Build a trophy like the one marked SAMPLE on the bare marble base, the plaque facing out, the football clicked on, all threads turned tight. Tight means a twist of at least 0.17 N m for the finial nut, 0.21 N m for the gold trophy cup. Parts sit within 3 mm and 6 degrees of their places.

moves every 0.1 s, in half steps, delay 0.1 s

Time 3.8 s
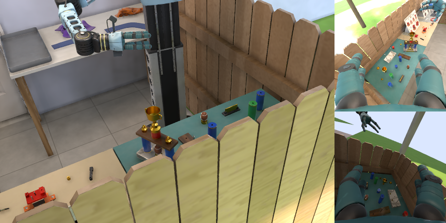C538 R468635523599507513515465408112t519434631i519566631m481566631r481434631e385621584 L574616586469549419413519545112t519566631i519434631m481434631r481566631e590572704

B550476481
B553475481
B554474480
B554474480
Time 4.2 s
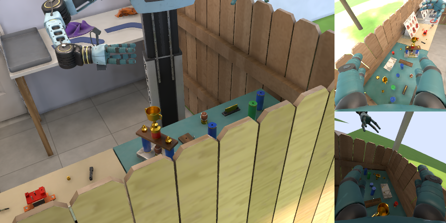C538 R456635499599507508510465407112t519434631i519566631m481566631r481434631e377621567 L565616557465550421415519549112t519566631i519434631m481434631r481566631e588572675

B553475481
B550476482
B545478483
B539481485
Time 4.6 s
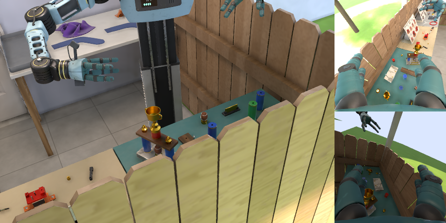C538 R442635476600507502504465406112t519434631i519566631m481566631r481434631e367621549 L554616527461550423418519554112t519566631i519434631m481434631r481566631e584572645

B532485488
B524489491
B516493495
hold
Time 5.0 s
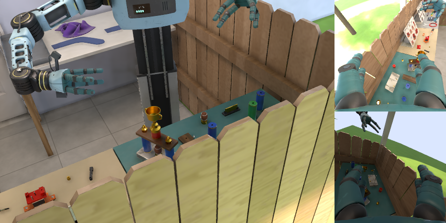C538 R432636462600507498501465406112t519434631i519566631m481566631r481434631e360621538 L546616509458550425420519557112t519566631i519434631m481434631r481566631e581572626

hold
hold
hold
hold
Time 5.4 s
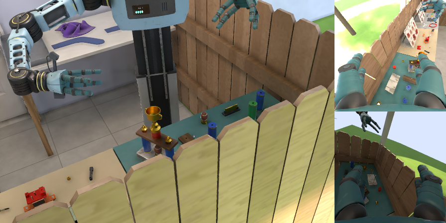C538 R432635461600507498501465406112t519434631i519566631m481566631r481434631e359621536 L546616508457550424421519558112t519566631i519434631m481434631r481566631e580572624

hold
hold
hold
hold
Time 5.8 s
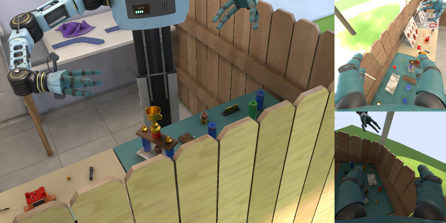C538 R432635460600507498501465406112t519434631i519566631m481566631r481434631e360621536 L546616507457550425421519558112t519566631i519434631m481434631r481566631e581572623

hold
hold
hold
hold
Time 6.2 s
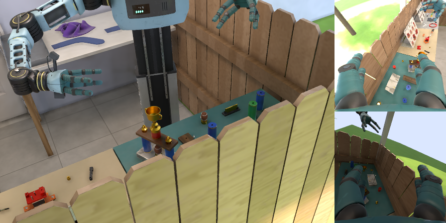C538 R432635461600507498500465406112t519434631i519566631m481566631r481434631e359621536 L546616508457550424421519558112t519566631i519434631m481434631r481566631e580572623

hold
L498506498498500502500
L494514490498500506500
L488526476496500510500
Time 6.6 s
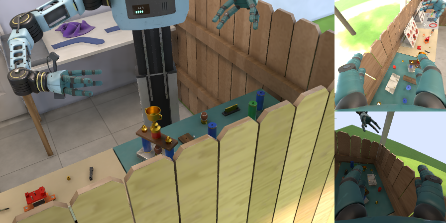C538 R432635461600507498501465406112t519434631i519566631m481566631r481434631e359621536 L546616507457550424420519557112t519566631i519434631m481434631r481566631e581572623

L483540462494498516500
L479556450492494522500
L477572444493490528500
L477588442493482534500
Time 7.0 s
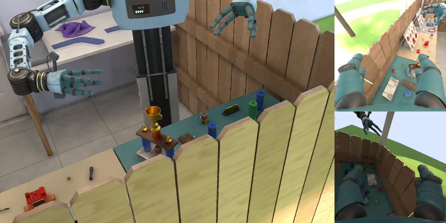C538 R432635461600507498500465406112t519434631i519566631m481566631r481434631e360621536 L543621501454544423419514557112t519566631i519434631m481434631r481566631e587577615

L479606444493474538500
L483626452497464542500
L491650466503452544500
L502672488511440546500
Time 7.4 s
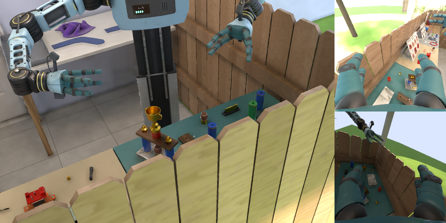C538 R432635461600507498500465406112t519434631i519566631m481566631r481434631e359621536 L539637491456532416411499546112t519566631i519434631m481434631r481566631e596593601

L514674506519426552500e490692490
L530656515527414561500e466692519
L551642527535402571500e443684545
L573644549547394577500e421670568
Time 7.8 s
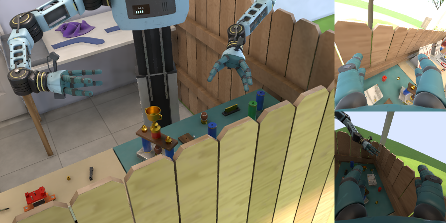C538 R432635461600507498501465406112t519434631i519566631m481566631r481434631e359621536 L541663489480529406405469511112t519566631i519434631m481434631r481566631e597623598

L588656580558388579500e402650586
L590668618568388579500e386626600
L581676656573390577500e374602608
L562672689575396573500e366576609
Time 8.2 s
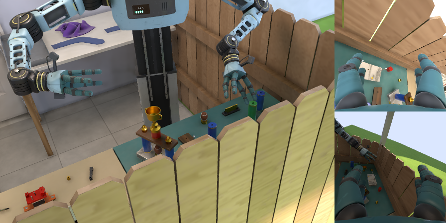C538 R432635461600507498501465406112t519434631i519566631m481566631r481434631e359621536 L554687498516555418440439448112t519566631i519434631m481434631r481566631e583648610

L538658711575404567500e366552605
L514636720573412561500e372528594
L496610714569424555500e382512580
L482584694561434549500e395500566
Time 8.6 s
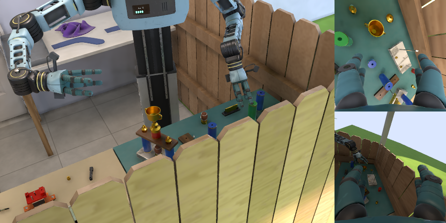C538 R432635461600507498501465406112t519434631i519566631m481566631r481434631e359621536 L563714531521589459502458409112t519566631i519434631m481434631r481566631e562658629

L475560667551446541500e413494552
L475540633539458531500e433492539
L480524594528472521500e455492527
L487514556516484512500e474496514
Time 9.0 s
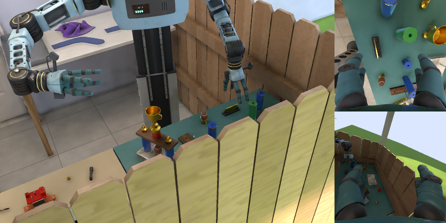C538 R432635461600507498501465406112t519434631i519566631m481566631r481434631e360621536 L559725560505600492539491409112t519566631i519434631m481434631r481566631e546657639

Le488498504
hold
L502502504
hold
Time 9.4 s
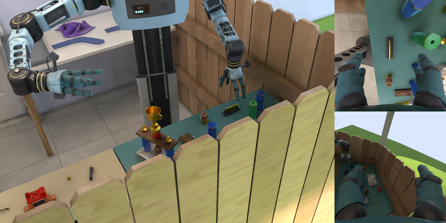C538 R432635461600507498501465406112t519434631i519566631m481566631r481434631e360621536 L557727567500600499546499411112t519566631i519434631m481434631r481566631e543656641

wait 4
L502504502
hold
hold
hold
L500536504502500502500t500494500i500506500m500506500r500494500e522498496
L498568504t500488500i500512500m500512500r500488500e544498489
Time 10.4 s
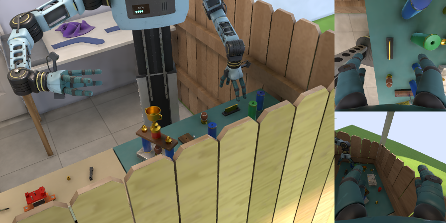C538 R432635461600507498501465406112t519434631i519566631m481566631r481434631e360621536 L558727567500600500546499411112t519566631i519434631m481434631r481566631e543656641

L500588504t500488500i500512500m500512500r500488500e560496483
L500582504t500489500i500511500m500511500r500489500e562494481
L502558504t500489500i500511500m500511500r500489500e544494485
Lt500489500i500511500m500511500r500489500e524494494
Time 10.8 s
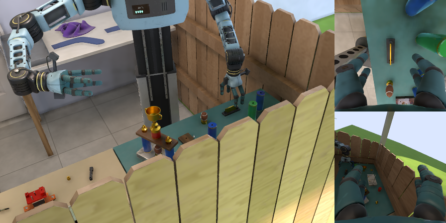C538 R432635461600507498501465406112t519434631i519566631m481566631r481434631e360621536 L557738567500600501546501411089t519552631i519447631m481447631r481553631e551656638

Lt500489500i500511500m500511500r500489500
Lt500489500i500511500m500511500r500489500
Lt500489500i500511500m500511500r500489500
Lt500488500i500511500m500511500r500489500
